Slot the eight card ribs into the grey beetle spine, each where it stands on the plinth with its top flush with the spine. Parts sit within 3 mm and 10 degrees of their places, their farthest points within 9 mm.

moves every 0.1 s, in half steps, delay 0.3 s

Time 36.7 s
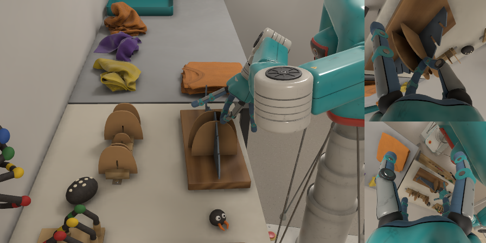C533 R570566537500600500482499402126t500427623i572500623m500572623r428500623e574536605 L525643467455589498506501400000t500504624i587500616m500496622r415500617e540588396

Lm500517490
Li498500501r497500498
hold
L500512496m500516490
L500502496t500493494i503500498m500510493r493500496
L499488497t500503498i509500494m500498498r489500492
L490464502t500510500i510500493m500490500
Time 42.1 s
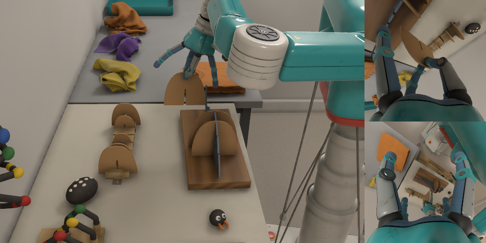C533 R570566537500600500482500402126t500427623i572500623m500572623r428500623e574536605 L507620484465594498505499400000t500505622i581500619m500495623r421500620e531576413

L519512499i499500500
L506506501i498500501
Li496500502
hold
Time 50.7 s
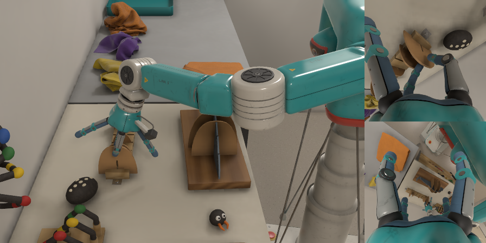C533 R570566537500600500482500402126t500427623i572500623m500572623r428500623e574536605 L458656452470595500502500400017t500515623i596500609m500485623r403500608e533595409

L503498499499500502500t500495500
L502496501t500495500m500506499
Lt500495500m500506500
L502494501t500495500m500506500
L502484501t500499499m500502499
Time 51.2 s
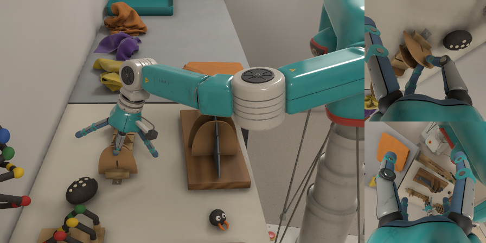C533 R570566537500600500482500402126t500427623i572500623m500572623r428500623e574536605 L458656452469595499502500400005t500510623i596500609m500491623r403500608e533595409

L503472499t500492494i499500501m500513491r502500502
L507454499t500484488i496500503m500524481r505500504
L517440502t500478484i494500505m500529475
L543430504t500480485r505500504
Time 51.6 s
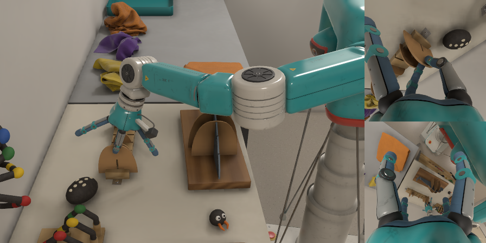C533 R570566537500600500482500402126t500427623i572500623m500572623r428500623e574536605 L458653452469595499502500400000t500507623i596500609m500494624r404500608e533594408

L571432507i495500504m500527477r505500504
L588440508500498500500i495500504r505500504
L597450508t500481486i494500504r506500504
Re500500500 L602456508501498498500i494500504r506500504e529466457
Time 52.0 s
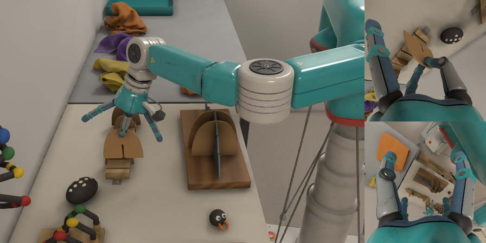C533 R570566537500600500482500402126t500427623i572500623m500572623r428500623e574536605 L467640453469595499502500400000t500506622i590500613m500495622r409500613e536587402

L603462511501496498500r506500504
L607466511i496500502r506500503
L605470510i496500502r505500503
L605474510501498498500
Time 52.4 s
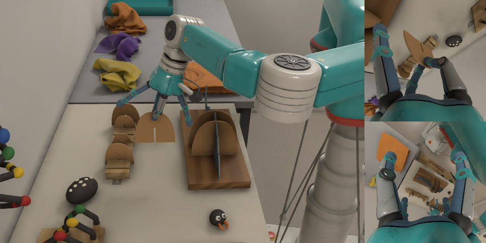C533 R570566537500600500482500402126t500427623i572500623m500572623r428500623e574536605 L488631454469595498504500400000t500506622i584500618m500495622r416500618e542581392

L604480512i496500502r504500502
L592488510
L571496506
L544504503i497500501r502500501
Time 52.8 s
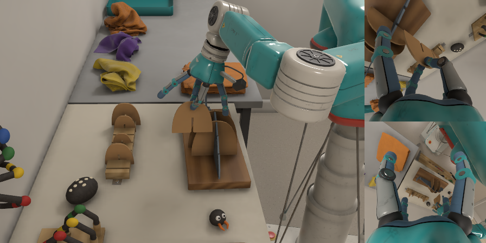C533 R570566537500600500482500402126t500427623i572500623m500572623r428500623e574536605 L511626456469595498506500400000t500506622i580500620m500495622r421500620e547577387

L521506502
L508504502
hold
hold
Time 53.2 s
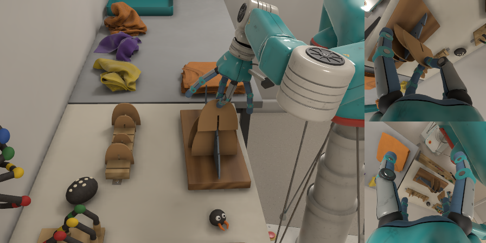C533 R570566537500600500482500402126t500427623i572500623m500572623r428500623e574536605 L521626457469595498506500400000t500506622i576500621m500495622r424500622e548576386

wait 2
L500504500502500501500
L500512500503500504500
L500516500
L502518501
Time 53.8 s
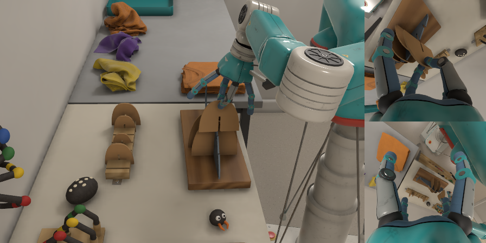C533 R570566537500600500482500402126t500427623i572500623m500572623r428500623e574536605 L522627457469595499506500400000t500506622i576500621m500495622r424500622e548577386

L502518501
L501522498
L501532498
L503542499e498514499
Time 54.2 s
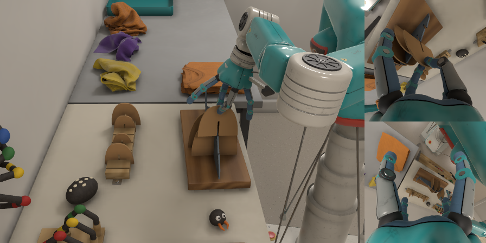C533 R570566537500600500482500402126t500427623i572500623m500572623r428500623e574536605 L521631458468595499506501400000t500506622i576500621m500495622r424500622e548579386

L504538497e499516497
L502530496e501516494
L501522498
L503518499
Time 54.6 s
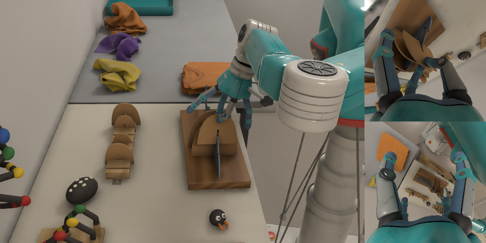C533 R570566537500600500482500402126t500427623i572500623m500572623r428500623e574536605 L521639457468595499506501400000t500506622i576500621m500495622r424500622e548582386

L502514501
L501512503
L502516501
L501516498
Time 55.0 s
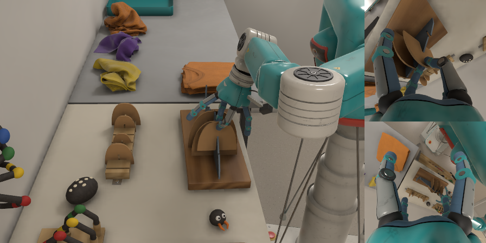C533 R570566537500600500482500402126t500427623i572500623m500572623r428500623e574536605 L521642457468595499506501400000t500506622i576500621m500495622r424500622e547584386

hold
hold
hold
hold
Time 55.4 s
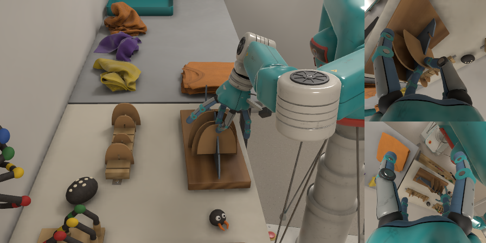C533 R570566537500600500482500402126t500427623i572500623m500572623r428500623e574536605 L521644458468595499506501400000t500506622i576500621m500495622r424500622e547586386

hold
L502498496t500490494m500516490
L502492496t500499500m500501500
L504486497503500499500t500502500m500499500
L504478497507500499500t500503500m500498499
L504474497507500499500t500504499m500498498
L505474498507500499500t500503500m500499499
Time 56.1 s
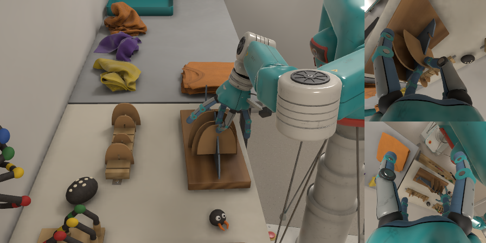C533 R570566537500600500482500402126t500427623i572500623m500572623r428500623e574536605 L522643458468595500506502400001t500507622i576500621m500492624r424500622e548585386

Lt500501500m500499499
Lt500501500i507500497m500498500r493500496
Lt500502501i513500493m500497501r488500493
Li514500492
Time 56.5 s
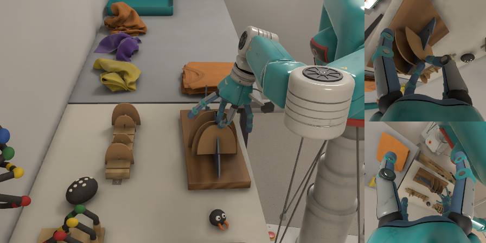C533 R570566537500600500482500402126t500427623i572500623m500572623r428500623e574536605 L522639457469595505506507400006t500510622i576500621m500490622r424500622e550582383

L503496499t500498501i515500489m500502501r484500489
L509496500t500496501m500504501
L513498500m500505500
L515500501t500495500m500506500
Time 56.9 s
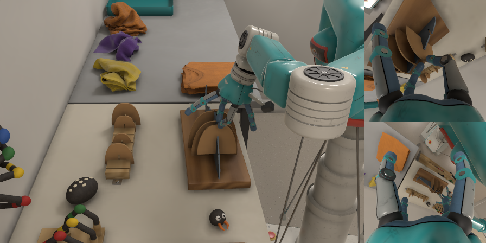C533 R570566537500600500482500402126t500427623i572500623m500572623r428500623e574536605 L522639457469595505506507400010t500511623i590500614m500488623r412500615e550582383

L513500500t500495500m500506500
L507504499t500498499m500504498
L503510499t500494497i498500502m500510495r501500501
L503518499t500489494i495500504m500516490r504500503
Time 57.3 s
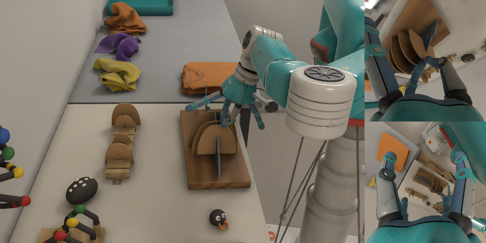C533 R570566537500600500482500402126t500427623i572500623m500572623r428500623e574536605 L525639458469595505506507400000t500506623i596500608m500493624r404500609e550582383

L503526499t500493497m500510495r507500505
L501532498i495500504
L498532499t500493496i495500504m500510494r505500504
L500528500t500492495i495500504m500511493r505500503
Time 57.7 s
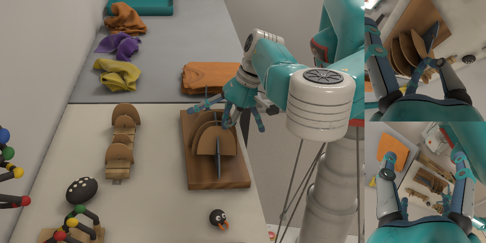C533 R570566537500600500482499402126t500427623i572500623m500572623r428500623e574536605 L525643458469595505506507400000t500504623i593500611m500496623r408500612e550584383

L501522498t500491495i494500504m500513493r505500503
L501516498t500490494i494500504m500514492r506500504
L501514498t500489493i495500503m500515491r505500503
Lt500488493i494500503m500516490r505500503
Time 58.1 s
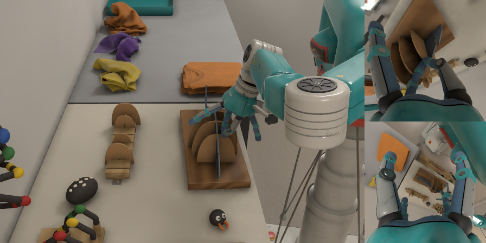C533 R570566537500600500482500402126t500427623i572500623m500572623r428500623e574536605 L525648458468595505506507400000t500505623i587500615m500496622r414500616e550587383

Li495500503r506500503
Li495500503r506500503
Li495500503
Li496500502
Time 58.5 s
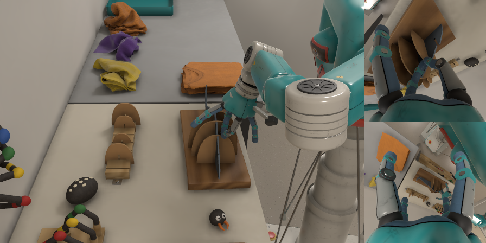C533 R570566537500600500482499402126t500427623i572500623m500572623r428500623e574536605 L525648458468595505506507400000t500504623i581500619m500497622r420500619e550588383

Li498500501r502500501
hold
Li499500500
hold
L499502497t500493495i505500497m500509494r495500498
